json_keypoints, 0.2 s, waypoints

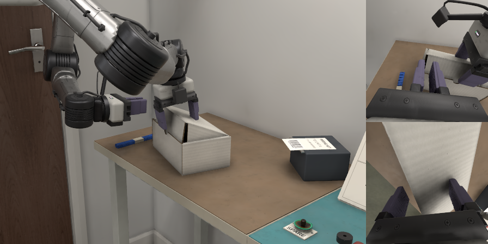R 367 21 118, 13 8 -99, 86 49 15, 81. L 256 70 136, 78 62 -7, 62 -78 -1, 13. Base. Camera 497 -1054 480, -10 94 -32, 99 11 0
{"right": {"points": [351.7, 11.8, 236.4, 324.3, -3.3, 110.1, 410.6, 46.1, 125.6]}, "left": {"points": [162.1, -4.7, 145.2, 266.0, 57.0, 136.2, 245.4, 82.8, 136.5]}, "base": [0.0, 0.0, 0.000]}

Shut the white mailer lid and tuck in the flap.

{"right": {"points": [357.2, 14.9, 213.8, 318.3, -7.2, 91.7, 405.2, 42.7, 96.2]}, "left": {"points": [159.9, -4.8, 145.2, 263.8, 56.9, 136.0, 243.2, 82.7, 136.4]}}
